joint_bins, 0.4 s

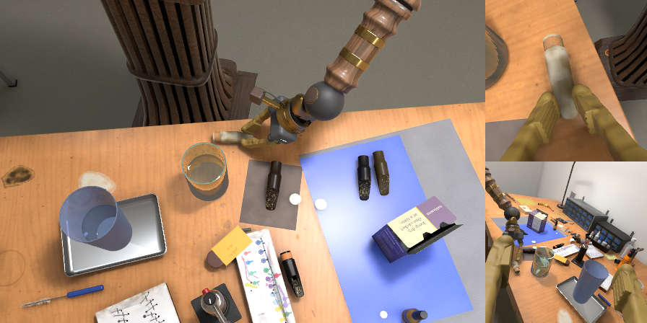R joints 146 73 38 139 26 -10 70, 382 -113 1258, 38 92 -11, 93 -37 5, 100. L joints 103 73 40 104 -41 -37 89, 391 312 899, 10 -64 -76, -99 -15 0, 15. Torso joints 476. Camera 787 382 1774, -36 -8 -93, -19 98 -1

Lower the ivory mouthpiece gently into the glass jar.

128 128 128 128 128 128 128 255 128 128 128 128 128 128 128 24 128
